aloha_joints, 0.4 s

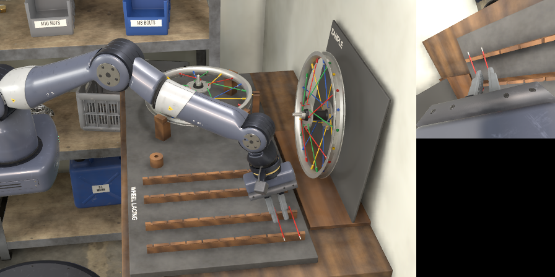R joints 30 73 30 0 60 64, 690 -361 69, 25 -14 -96, -96 5 -26, 14. Torso joints 542. Base. Camera 334 -1432 1036, 14 82 -56, 98 -17 0
[0.521, 1.278, 0.527, -0.001, 1.041, 1.121, 0.13, 0.542, 0.000, 0.000, 0.000]

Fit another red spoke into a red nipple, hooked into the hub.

[0.518, 1.272, 0.538, -0.002, 1.035, 1.123, 0.13, 0.542, 0.000, 0.000, 0.000]
